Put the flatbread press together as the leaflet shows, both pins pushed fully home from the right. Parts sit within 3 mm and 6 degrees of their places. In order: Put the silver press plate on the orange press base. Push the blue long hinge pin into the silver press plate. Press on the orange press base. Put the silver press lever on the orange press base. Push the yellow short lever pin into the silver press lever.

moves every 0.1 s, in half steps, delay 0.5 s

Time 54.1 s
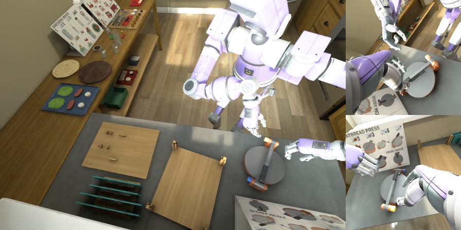C555 R590675348563576485446530421023t515521624i515573626m506543574r490540566e517669409 L616675317493599490583500444030t515476624i521431625m504431625r487430621e690626355

done
